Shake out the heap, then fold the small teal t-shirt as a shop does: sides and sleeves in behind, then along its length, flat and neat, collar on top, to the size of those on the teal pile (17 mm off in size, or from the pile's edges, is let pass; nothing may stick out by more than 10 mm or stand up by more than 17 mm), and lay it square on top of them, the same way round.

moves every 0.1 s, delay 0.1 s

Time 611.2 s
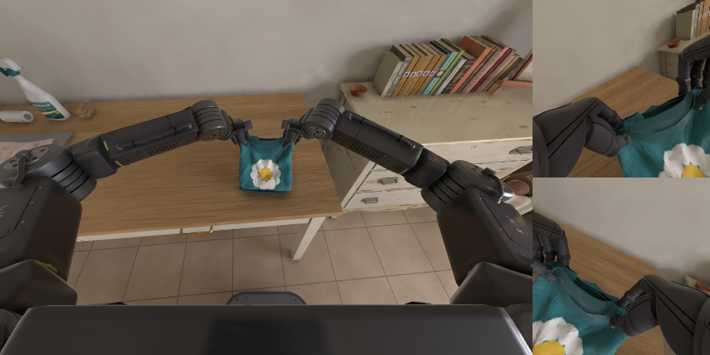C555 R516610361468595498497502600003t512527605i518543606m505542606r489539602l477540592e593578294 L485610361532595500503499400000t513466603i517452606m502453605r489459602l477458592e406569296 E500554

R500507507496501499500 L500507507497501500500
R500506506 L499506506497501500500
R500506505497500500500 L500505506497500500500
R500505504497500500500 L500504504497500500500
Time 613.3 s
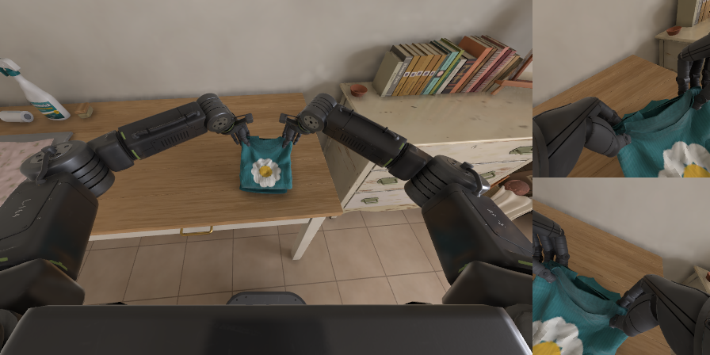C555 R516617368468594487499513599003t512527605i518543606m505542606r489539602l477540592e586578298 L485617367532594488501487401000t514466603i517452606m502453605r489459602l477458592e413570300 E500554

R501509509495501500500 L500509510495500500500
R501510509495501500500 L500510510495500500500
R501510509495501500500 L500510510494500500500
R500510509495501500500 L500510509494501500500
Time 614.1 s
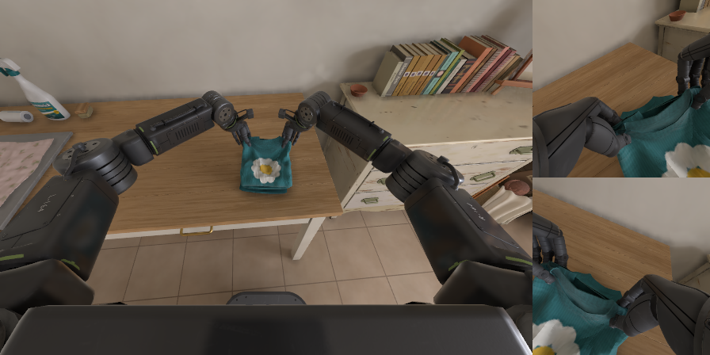C555 R516624374467591475500527596003t512527605i518543606m505542606r489539602l477540592e577578302 L485624374533591475499474404000t513466603i517452606m502453605r489459602l477458592e423572303 E500554

R501507506495501500500 L500508507496500500500
R501507505496501500500 L500507506496500500500
R500506504497500500500 L500507505497500500500
R500505504497500500500 L500505504497500500500
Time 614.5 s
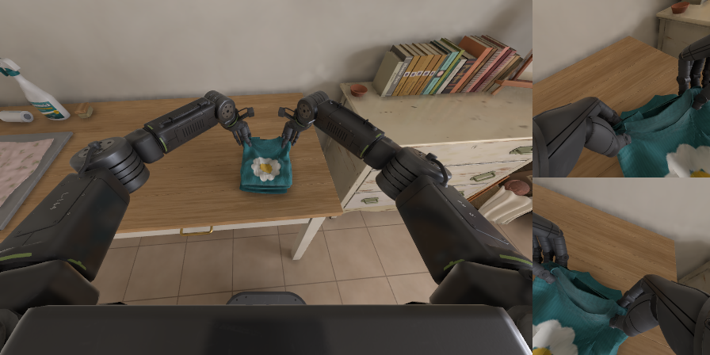C555 R516627377467590470501532595003t512527605i518543606m505542606r489539602l477540592e572578303 L485627377533590470499468405000t513466603i517452606m502453605r489459602l477458592e428572305 E500554

R500504503 L500504503498500501500
L500502501498500501500
hold
hold
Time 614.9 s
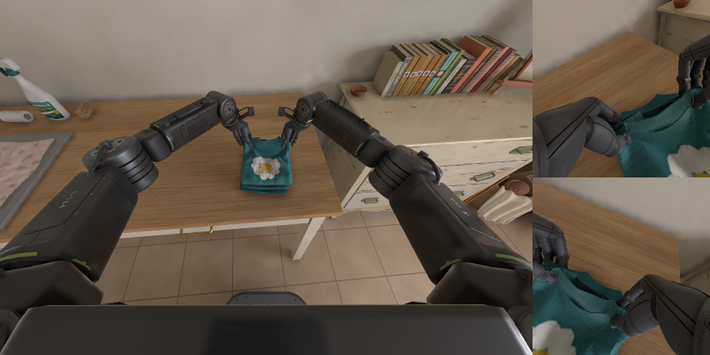C555 R516629378467589468501535594003t512527605i518543606m505542606r489539602l477540592e569578304 L485629378532589467499465406000t513466603i517452606m502453605r489459602l477458592e432573306 E500554

hold
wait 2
R500500499499500500500
hold
hold
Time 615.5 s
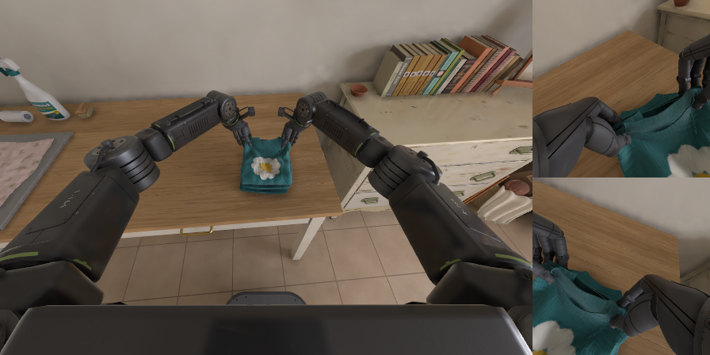C555 R516629378467589468501535594003t512527605i518543606m505542606r489539602l477540592e569578304 L485629378532589466499465406000t513466603i517452606m502453605r489459602l477458592e432573306 E500554

R500499498
hold
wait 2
R500499496 L499499497 B502500500
R500499494 L499499494 B504500500
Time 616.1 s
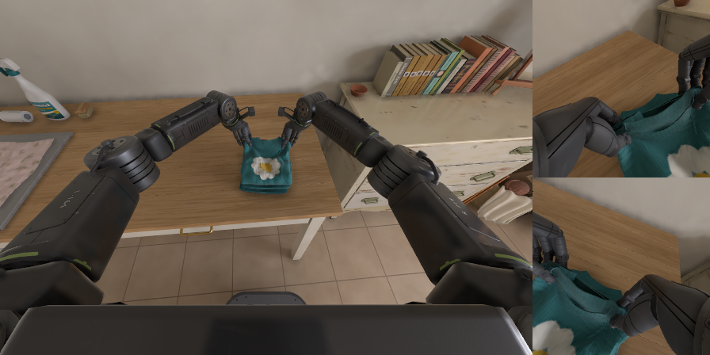C555 R516629378467588467501535594003t512527605i518543606m505542606r489539602l477540592e568578304 L485629378532589466499465406000t513466603i517452606m502453605r489459602l477458592e432573306 E500554

R500499492 L499500492 B507500500
R501500490 L500500489e491499498 B509500500
R500499487 L500499486e488499497 B511500500
R500499484 L500499484e486499496 B512500500
